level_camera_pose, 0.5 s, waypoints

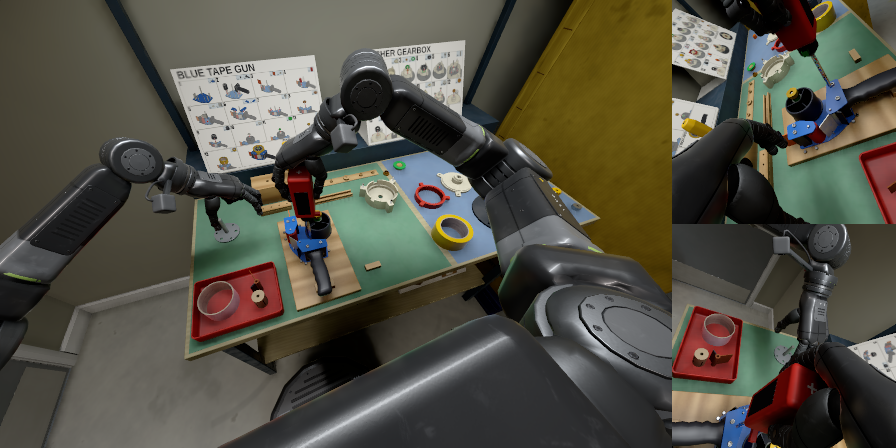R -66 320 333, 0 100 -5, -99 0 11, 35, tips 10 21 124, 24 69 125, 6 72 125, -11 44 56, -22 42 51. L -234 421 358, 0 100 0, -84 0 -55, 84, tips 15 3 125, 24 -97 126, 6 -97 125, -10 -40 66, -21 -39 60. Base. Head -22 51. Camera 577, 0 78 63, 100 0 0
R483580333500600495401500511035t500500500i500500500m500500500r500500500l500500500 L441605340500600500416500445084t500500500i500500500m500500500r500500500l500500500 B500500500 E500500

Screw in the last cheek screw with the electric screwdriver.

R490580335496600496422499562019t509550476i497472489m499476490r500499500l501500500 L442605340500600499417500445084r499500500
